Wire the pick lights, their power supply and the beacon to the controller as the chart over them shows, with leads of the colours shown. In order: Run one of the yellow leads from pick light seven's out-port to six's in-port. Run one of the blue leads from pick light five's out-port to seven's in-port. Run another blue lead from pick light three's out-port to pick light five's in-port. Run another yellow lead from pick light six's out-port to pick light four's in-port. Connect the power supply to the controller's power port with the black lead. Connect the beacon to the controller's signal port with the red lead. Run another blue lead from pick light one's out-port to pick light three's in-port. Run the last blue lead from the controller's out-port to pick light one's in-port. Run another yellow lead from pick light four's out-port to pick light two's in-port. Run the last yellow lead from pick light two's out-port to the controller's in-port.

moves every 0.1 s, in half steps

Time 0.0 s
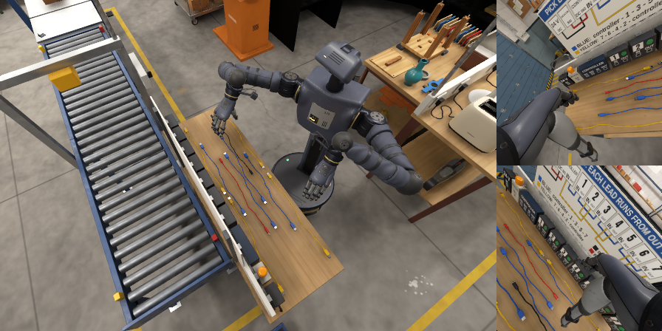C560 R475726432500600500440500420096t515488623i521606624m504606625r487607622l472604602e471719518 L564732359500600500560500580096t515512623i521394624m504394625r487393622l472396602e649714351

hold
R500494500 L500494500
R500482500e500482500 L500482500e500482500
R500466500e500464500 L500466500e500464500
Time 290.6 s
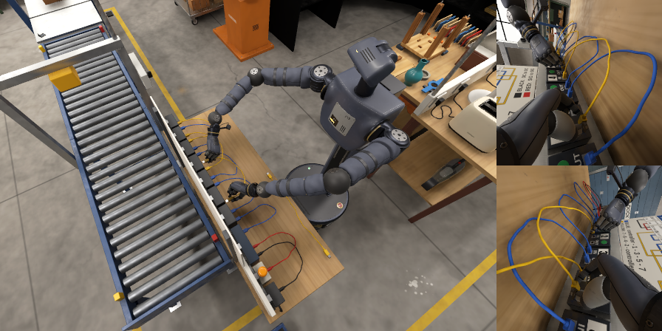C560 R443784422444575466549497413004t516533624i516560626m507545564r490543557l479542551e508726513 L477784366444575465552500415003t515465624i515439626m507455564r489457557l478458551e577700347

hold
R494500500500490500500 L499498499503504503500
R490500498500482497500 L499498496507506504500
R492502497 L497500494
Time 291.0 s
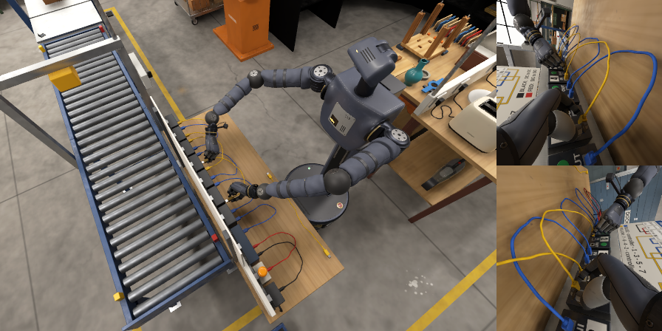C560 R442784422447576462555497416004t516533624i516560626m507545564r490543557l479542551e508727510 L476784366442575468550503414003t515465624i515439626m507455564r489457557l478458551e578700346

R494502497500496500500 L494500494
R497500497 L493498498
R496498498 L496498498
R493498496 L494498497e500506500
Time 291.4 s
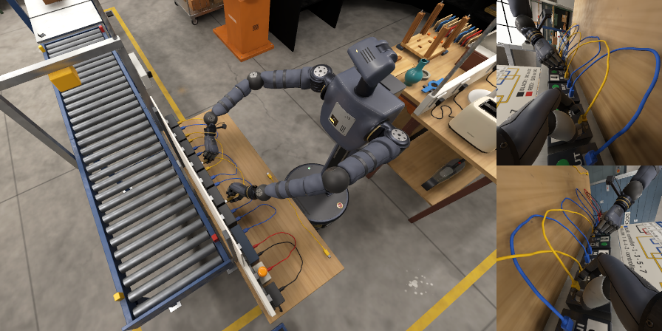C560 R441784421447576461556497417004t516533624i516560626m507545564r490543557l479542551e508728508 L475784365442575469550503414003t515465624i515439626m507455564r489457557l478458551e576700348

R492498494 L492498494e497506503
Le499504501
hold
Rt500508498i501491497 Lt500489497i502512497
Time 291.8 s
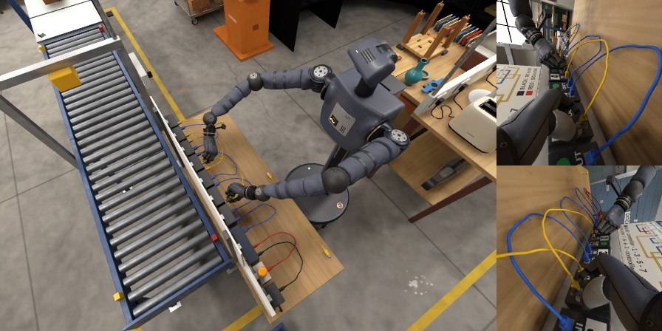C560 R440784420447576461556497417004t516533624i516560626m507545564r490543557l479542551e507728507 L474784365442575469550503414003t516465624i515439626m507455564r489457557l478458551e576701348

Rt500507498i501493497 L499502499t500490497i502510497
Rt500509498i501491497 Lt500489497i502512496r500501500
Rt501514495i502485495l500500501 Lt501483495i503518494
R499502499t501517494i503483494 L499502499t501480493i503520493
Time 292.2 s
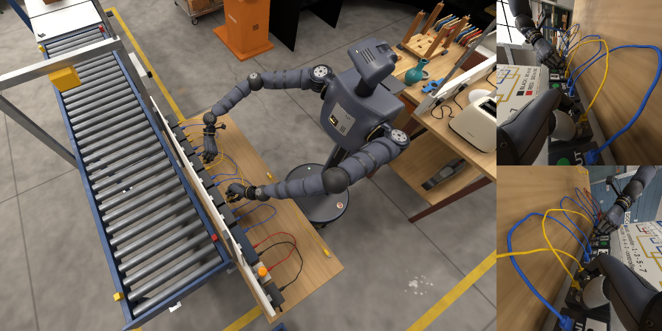C560 R440784420447576461556497417003t516534624i516559626m507545564r490543557l478542552e507728507 L474784364442575469550503414002t516465625i516439626m507455564r490458557l478459551e576701348

R494502497m500500499l500500499 L494502497t502476491i504524491m500500499r500500499
R492502494i503482494l500500499 L490502493t501479492i503522491r500499499
R486502491t501519493i503479491r500500499 L486502488t502476490i505526489
R482504490t501523491i504475489 L485504484t502472488i506529487
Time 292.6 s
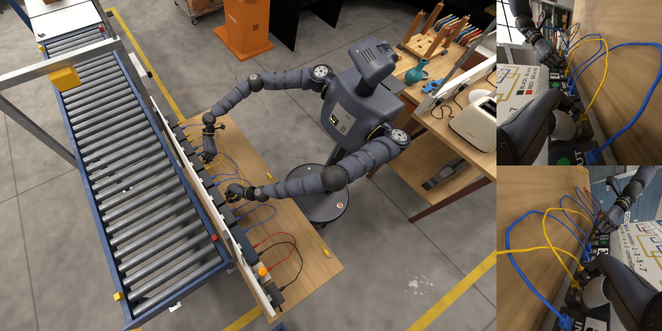C560 R439784420447576461556497417003t516534624i516559626m507545563r490543556l478542551e507729504 L473784364441575469550503413002t516464624i515440626m507455563r490457556l478459551e575701350

R482504490t502526489i505472487 L483506483t503468485i507532484
R479504490t502530487i506469485 L481504480t502466483i507535482l500500499e496514504
R475506488t502533484i507466482 L478506477t503463481i508538479e497516503
R472506485t502534483i507465481 L475508474e494512508
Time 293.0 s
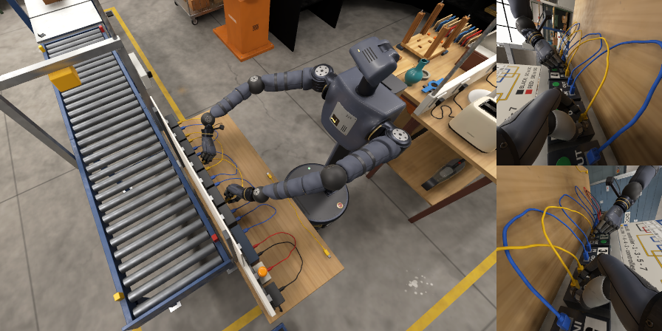C560 R438784419448576461557497418002t518535623i516559626m507545563r490543556l478542551e507730501 L472784363441575470549504413001t518463624i516440626m507455563r490457556l478459551e574703351

R471508487i507465480 L474508472i508539478
R475506488i507464480 L478508474
hold
hold
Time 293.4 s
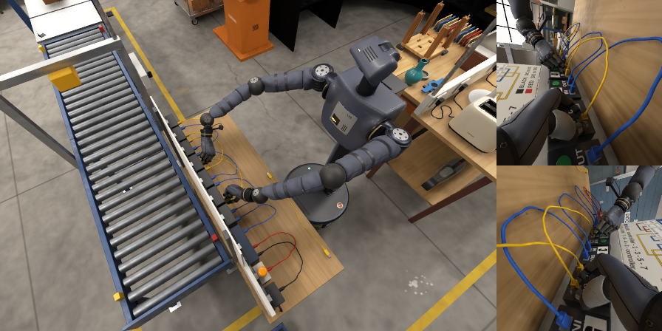C560 R437784419448576461557497418002t518535623i516559626m507545563r490543556l478542551e507730498 L472784363441575470549504413001t518464624i516440626m507455563r490457556l478459551e573704352

R487504495500500500500 L489504488499498501500
R499502501 L500500500499500501500e516498474
R503502503 L503500503e515502475
R507500504 L506498503501500501500e509500486
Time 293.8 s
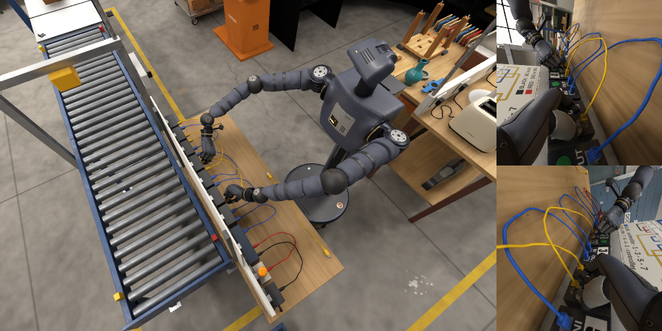C560 R438784419448576461557497418002t517535623i516559626m507545563r490543556l478542551e507729502 L472784363441575470549504413001t516464624i515440626m507455563r490457556l478459551e576703348

L506498503
Rt504531485i507467482
R503498503t503527488i506470485m500500499 Lt504466483i507536481
Rt503522491i505475489 Lt505465482i508537480
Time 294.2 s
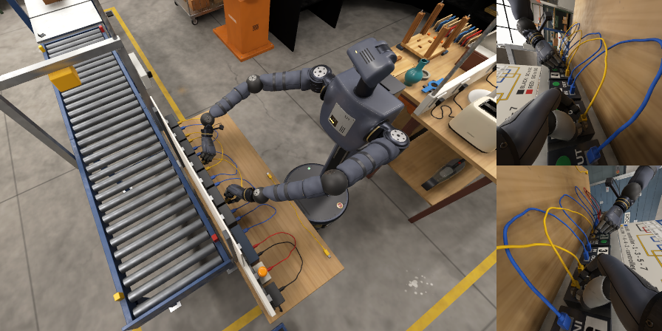C560 R438784419448576461557497418002t516535623i516559626m507545562r490543556l478542551e507729503 L472784363441575470549504413001t516464624i516440626m507455563r490457556l478459551e576703347

Rt502518494i504479492 Lt504471487i506530486
Rt500507498i501493498m500500501 Lt501490497i502511497
Rt500499500i500501500m500500501 Lt500501500i500499500
R504500502t500498500i499502500 Lt500502500i500498500
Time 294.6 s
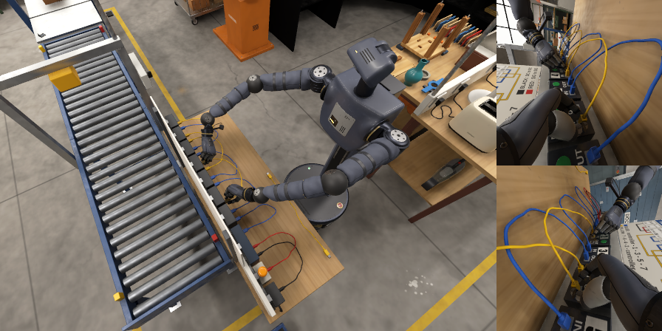C560 R438784419448576461557497418004t516533624i516561626m507545563r490543556l478542551e507729503 L472784363441575470549504413003t516465625i516438627m507455563r490457556l478459551e576703347

Rt500497499i499502499 Lt500503500i499497500
Rt501497499i499503499 Lt500503499i499497499
Rt500496500i499504499m500498503r500500503l501499504 Lt500506499i499496499m500502503r500502503l501501503
Ri500503500m500499504r500499504l500499503 Lt500504500i500498499m499501507r500501503l500501503
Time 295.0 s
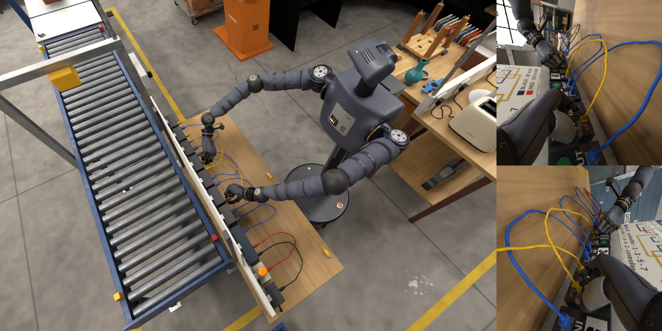C560 R438784420448576461557497418009t516530623i515564625m507544564r490543557l478541552e507729504 L473784364440575471548504413009t515469624i515435626m507456564r490457557l478459551e576703347

Rt499499501m500499508r500498507l501498506 Lm499500506r500502507l501502506
Rt499500501l500499503 Li500501500m500500503r500500504l500501503
R503496500m500500503r500500503l500500503 L503498500m500500502r500500504
R513488505m500500502r500500502l500500502 L516488502m500500502r500500502l500500502
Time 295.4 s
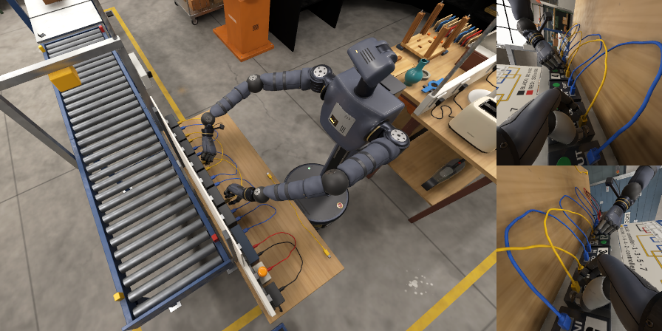C560 R439784419448576461557497418011t515528624i515566625m507543571r490541563l478540557e507729504 L473784364441575471549504413012t515472625i515434626m506457570r490459563l478461556e577703347

R528478509m500500502r500500502e503478538 L531478504m500500502r500500502
R545470510500506500500e506466555 L551470498500494500500m500500502r500500502
R558466506503514500500t500498500i500501500m499500502r500499501l501500501 L567468492500486500500t500502500i500499500m500500502r500501501l501500502
R571470499503522500500r500499501 L580470482499478499500m500500502r500501501
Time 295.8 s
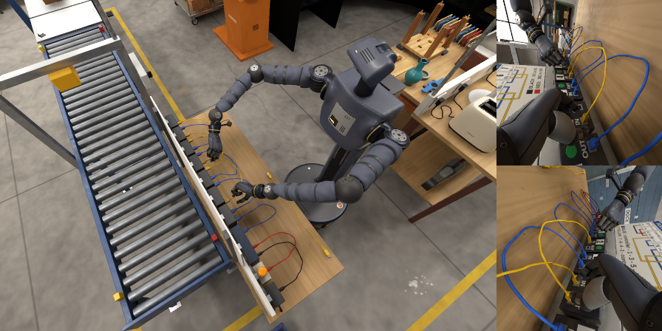C560 R448777421445576466551498414012t515528625i515566625m506543573r490540565l479539559e508722515 L485777363443575466555504416013t515473625i515434626m507457572r490459565l478461559e585698337

R574474493500528500500m500501501 L586474474500472497500i500499500m500500502r500501501
R561482492500524500500 L570482475501476499500
R544488491500516500500 L550490480500484500500
R533494494499512499500e499444493 L537494484499488499500
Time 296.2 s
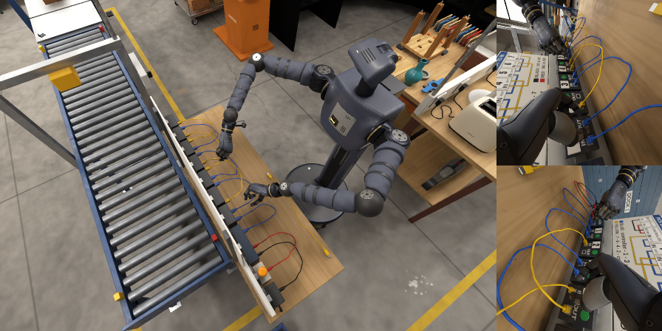C560 R460774420440576474538499407014t515526625i516567625m507544574r490540566l479539559e510710521 L498774358449575458566504425014t515474625i515433626m507457574r490460566l479461559e599699326

R530496496500512497500e500444492 L534496484499488499500
R534494495501514499500e502464496 L539494483500488500500
R544494491501514499500 L549494479500486500500
R547494488500516500500 L556494475500484500500
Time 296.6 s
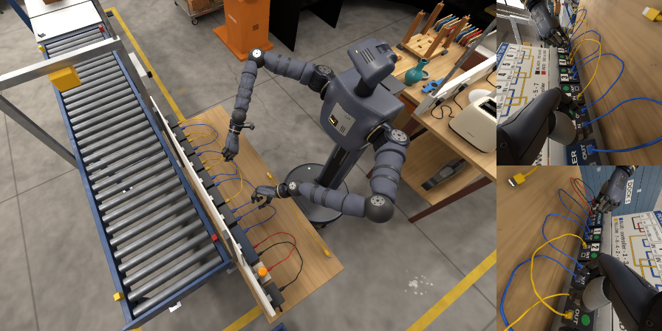C560 R469773419439577481528498404014t515526625i516567625m507544574r490540566l479539559e510704521 L509772353454575452574503433014t515474625i515433626m507457574r490460566l479461559e607700321

R546494490500520500500 L559494472500482500500e544500480
R553494489500522500500 L569494465499478499500
R565494485501526501500 L582496458499474499500
R573496481501528501500 L592498451500474497500
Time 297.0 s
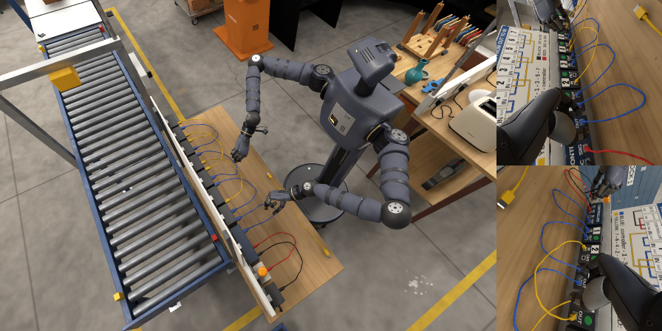C560 R481772416436576493510499401014t515526625i516567625m507544574r490540566l479539559e510712521 L525771345463575445585503447014t515474625i515433626m507457574r490460566l479461559e620701315

R574496476500528503500 L592498449501472499500
R573502478500528500500 L590502447500470500500e580508485
R571506479500530500500 L589506448499472499500
R568508479501530501500e482520418 L586508448499470499500
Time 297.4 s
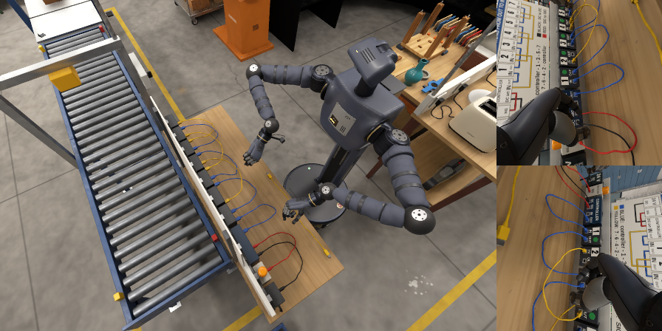C560 R497772412436576506489499401014t515526625i516567625m507544574r490540566l479539559e507718511 L546772333475575439594503466014t515474625i515433626m507457574r490460566l479461559e639703312

R570510478501532501500e484520405 L586510448499468499500e582534496
R570512478503534500500 L588514447499466499500e579532502
R568516476503536500500e499524385 L586518446500466497500
R561520477503536500500e509524384 L579520450499464499500
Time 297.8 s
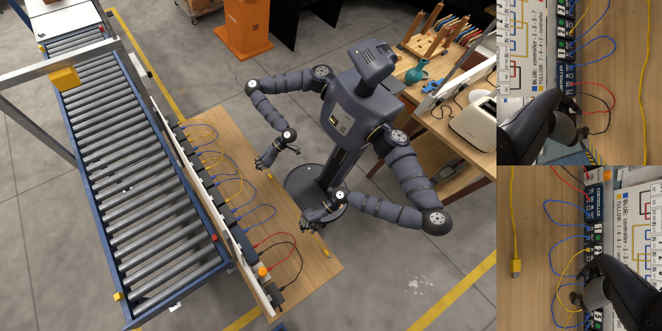C560 R510775408439576521467499406014t515526625i516567625m507544574r490540566l479539559e505723489 L563775322490575435599502487014t515474625i515433626m507457574r490460566l479461559e656709312

R556524480503536500500e518534392 L570522455499462499500
R550528483503538503500e525542402 L562526461499464499500
R543528484503538503500 L553528463499464499500
R536530485503536500500e532530423 L545530469499462499500e499520501
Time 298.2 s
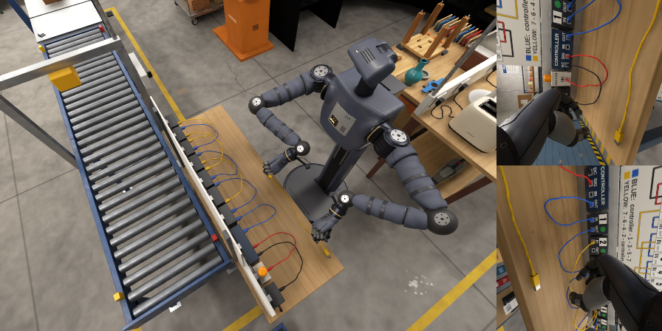C560 R521780405446575538442500418014t515526625i516567625m507544574r490540566l479539559e510732468 L578780313509575434599502515014t515474625i515433626m507457574r490460566l479461559e663711313

R529532487501536499500e526490423 L535530475499462499500
R520532489501536501500e522456421 L526532481500464497500
R513530493501536501500e524458430 L519530485499464499500
R509530495500532500500e524484450 L512532489499468499500
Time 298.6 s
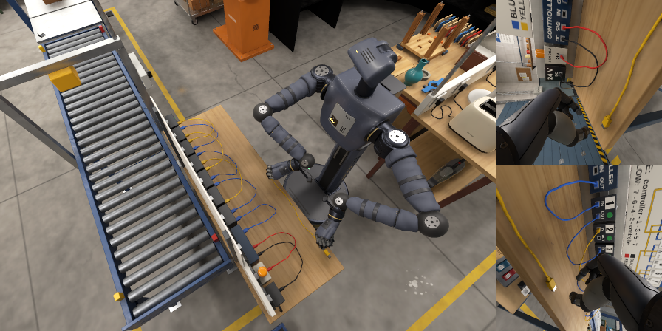C560 R527788403460575553420500440014t515526625i516567625m507544574r490540566l479539559e515727452 L585788308529574440590501544014t515474625i515433626m507457574r490460566l479461559e658715312

R506532494500526500500e519502468 L507532493499476499500
R504530499500516500500e515504478 L503530497499486499500
R501526501e509500486 L503526500
R500516500 L503516500
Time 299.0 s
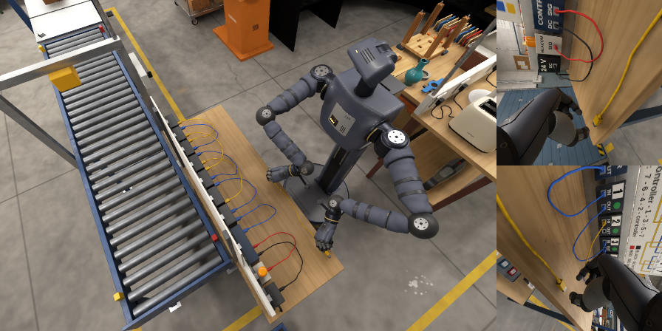C560 R528794403465574557415500448014t515526625i516567625m507544574r490540566l479539559e519727446 L586794308535574442585501552014t515474625i515433626m507457574r490460566l479461559e651718312

L501506501
L499500501
hold
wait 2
R500516503 L503516497501500499500
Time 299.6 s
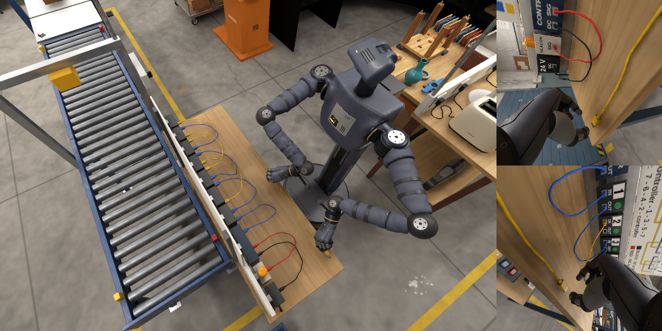C560 R528795403465575557415500447014t515526625i516567625m507544574r490540566l479539559e519727446 L586794308535574442585501552014t515474625i515433626m507457574r490460566l479461559e651718312

R497530506 L506530492503498500500
R497536506 L504536493
R498534504 L503534494
R499528501 L501530499
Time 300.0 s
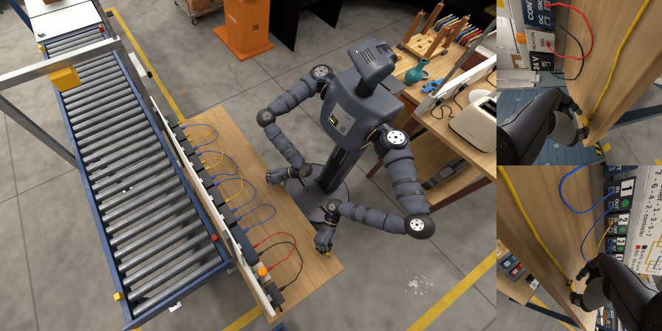C560 R528802404465574557415500448014t515526625i516567625m507544574r490540566l479539559e520731446 L587801306535574443585500553014t515474625i515433626m507457574r490460566l479461559e650720312

R500522500 L500522500
R501512501 L501512501
hold
Lt501500500
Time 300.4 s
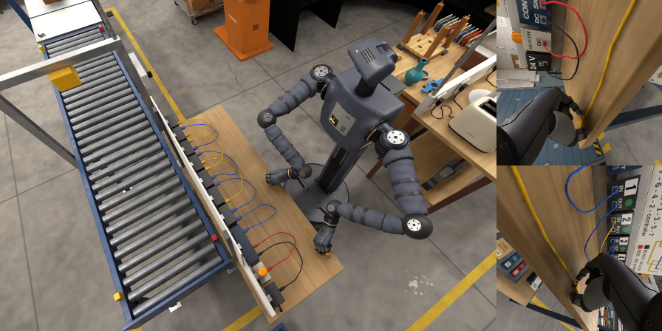C560 R528804404465575557415500448014t514527624i515568625m507544574r490540566l479539559e520733446 L587804306535574443585501553014t514474624i515432626m507457574r490460566l479461559e648722312

R499504501t501505500i500496500 L501504499501500499500t501495500i501505500
Ri500495500 Li501506500
R499504501501500499500t501506500 Lt501494500i501507500
Rt501505500i501494500 Lt501495500i501508499
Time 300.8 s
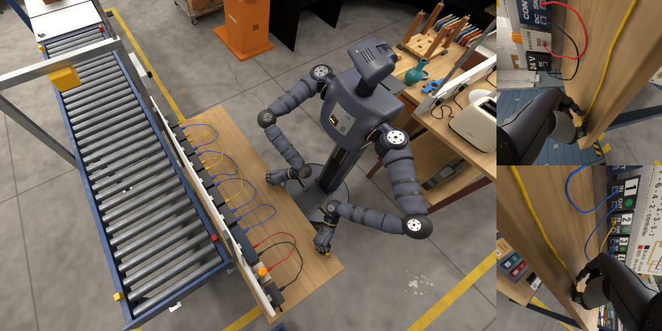C560 R527804404465574557415500447009t514531625i515566626m507544574r490540566l479539559e520733446 L587804306535574443585500553009t514470624i515434626m507457574r490460566l479461559e648722312

Rt501505500i501493500 L503504500t500495500i501509499
Rt501505500i501493500 Lt500495500i501509499
Rt500505500i501491499 Lt500495500i501509499
Rt500502499i501493498 Lt501495498i502509497r500500499
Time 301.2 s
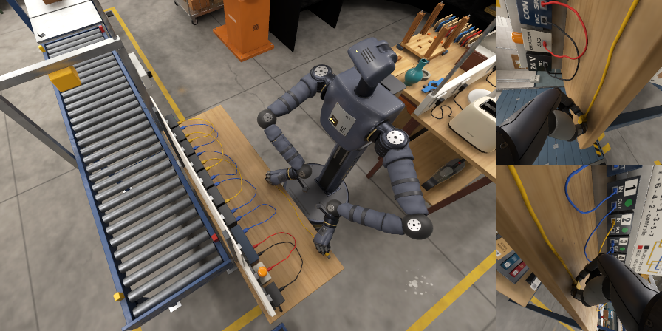C560 R527804403464574557415499447004t515535625i515563627m507544574r490540566l479539559e520733446 L587804306535574443585501553004t514466625i515438627m507457574r490460566l479461559e648722312

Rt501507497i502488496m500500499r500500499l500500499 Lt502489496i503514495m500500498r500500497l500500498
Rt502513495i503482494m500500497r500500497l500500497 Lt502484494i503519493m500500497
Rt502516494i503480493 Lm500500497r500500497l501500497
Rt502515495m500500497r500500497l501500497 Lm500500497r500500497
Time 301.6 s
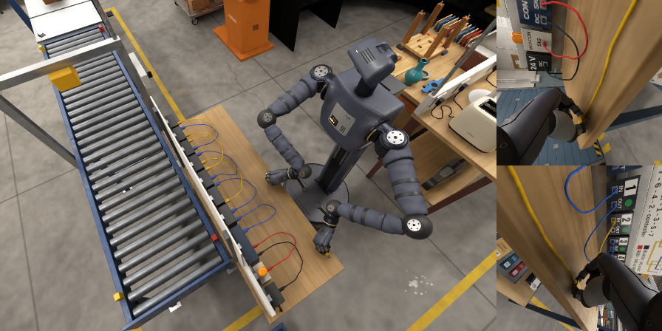C560 R527804403464574557415499447001t515537624i515562626m507544571r490540563l479539557e520733446 L587804306535574443585501553002t515464624i515439626m507457571r490460563l479461557e648722312

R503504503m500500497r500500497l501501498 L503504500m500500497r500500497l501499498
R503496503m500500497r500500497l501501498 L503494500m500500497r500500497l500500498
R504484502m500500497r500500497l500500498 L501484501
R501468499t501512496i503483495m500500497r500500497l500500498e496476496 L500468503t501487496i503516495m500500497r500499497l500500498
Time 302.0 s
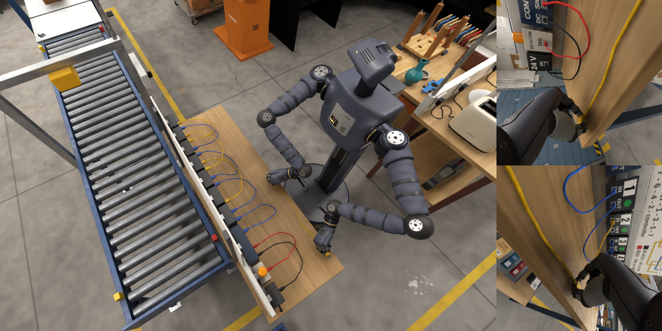C560 R528802404465574557415500447002t515536624i515561626m507544568r491540560l479540554e520732446 L587802306535575443585500553001t515465624i515440626m507457568r490460560l479461554e649721312

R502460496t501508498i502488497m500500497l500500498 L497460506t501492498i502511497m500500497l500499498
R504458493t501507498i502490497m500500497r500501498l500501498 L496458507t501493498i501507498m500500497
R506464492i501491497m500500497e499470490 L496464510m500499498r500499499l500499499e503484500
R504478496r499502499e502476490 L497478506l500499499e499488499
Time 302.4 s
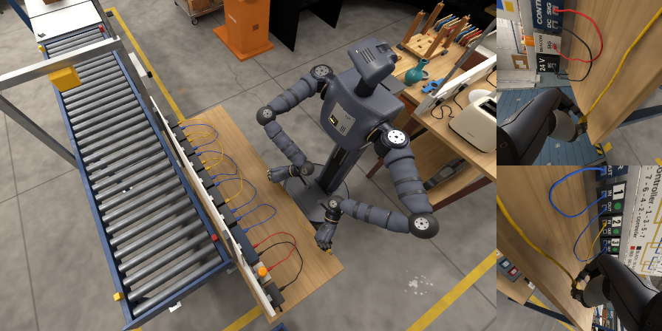C560 R528794402465575557415500447003t515534625i516561626m507544565r491541557l479541552e519726445 L586794308535575443585500553001t515465624i516442626m507456564r490459558l478459552e651718312

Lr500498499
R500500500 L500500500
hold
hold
